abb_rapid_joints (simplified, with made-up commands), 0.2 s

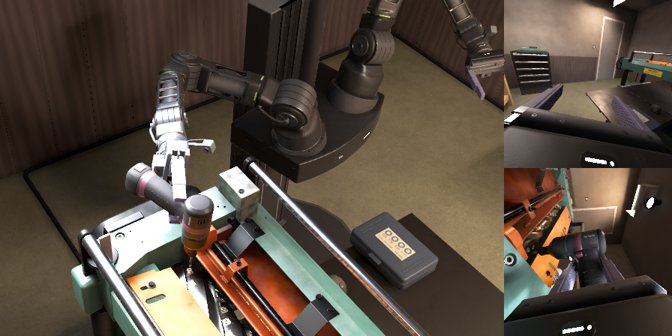R joints -20 -75 -54 109 -66 14 70, 196 -782 262, 74 -67 0, 11 12 99, 53. L joints -15 -9 -59 135 74 65 29, 456 274 128, 76 -63 -14, -65 -75 -15, 110. Torso joints 578. Camera 858 -1438 1269, -43 58 -69, 76 65 7
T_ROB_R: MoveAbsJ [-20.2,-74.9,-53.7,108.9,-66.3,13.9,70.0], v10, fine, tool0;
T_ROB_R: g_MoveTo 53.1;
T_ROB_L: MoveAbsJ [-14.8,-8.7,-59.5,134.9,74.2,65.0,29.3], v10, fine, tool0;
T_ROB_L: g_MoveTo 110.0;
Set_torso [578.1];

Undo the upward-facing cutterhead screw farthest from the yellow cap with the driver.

T_ROB_R: MoveAbsJ [-20.3,-73.4,-51.4,107.1,-63.7,14.8,71.7], v150, fine, tool0;
T_ROB_R: g_MoveTo 44.6;
T_ROB_L: MoveAbsJ [-14.8,-8.3,-59.8,134.8,74.4,65.4,29.0], v10, fine, tool0;
